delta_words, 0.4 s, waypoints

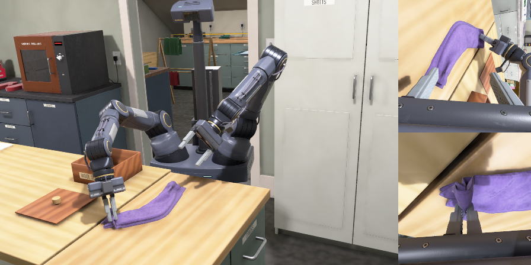R -315 645 1144, 18 88 -44, 92 0 38, 6. L -60 524 1351, -66 57 -49, -58 -80 -15, 85. Base. Camera 671, -2 31 95, 100 6 0

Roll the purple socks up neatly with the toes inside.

R right 22 up 73 away 27 tipnear 1 ccw 7 tipleft 1 close 1 L left 4 up 6 away 3 tipnear 18 cw 13 B500500500
